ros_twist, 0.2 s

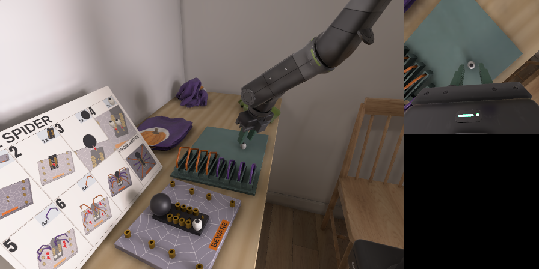R 488 -363 53, 28 -24 -93, -65 -76 0, 34. Base. Camera 392 351 459, 30 -82 -48, -94 -33 -2

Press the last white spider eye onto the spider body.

twist: {linear: {x: 0.000, y: 0.000, z: 0.000}, angular: {x: 0.00, y: 0.00, z: 0.00}}
gripper: {position: 0.034}
cmd_vel: {linear: {x: 0.000, y: 0.000}, angular: {z: 0.00}}
